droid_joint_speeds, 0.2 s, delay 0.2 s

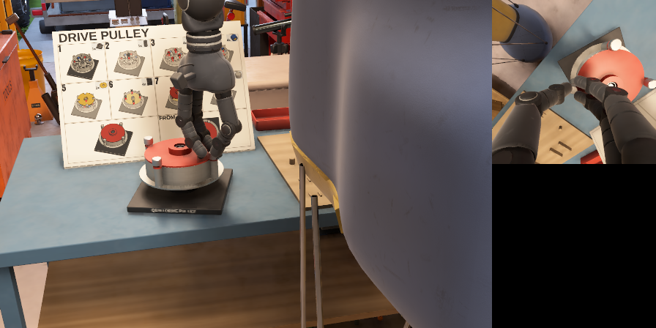R joints 95 1 -108 110 -72 -1 163, 541 183 117, 0 -1 -100, 81 58 0, 2, tips 0 -15 177, 15 9 178, -15 11 178. Torso joints 851. Camera -428 410 534, 87 -26 -42, -30 -95 -2

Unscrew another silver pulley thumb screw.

[0.11, -0.03, -0.12, 0.03, 0.15, 0.04, -1.21, 1.00, 0.000, 0.000, 0.000, 0.000, 0.000, 0.000, 0.000, -0.007, 0.002, 0.005]
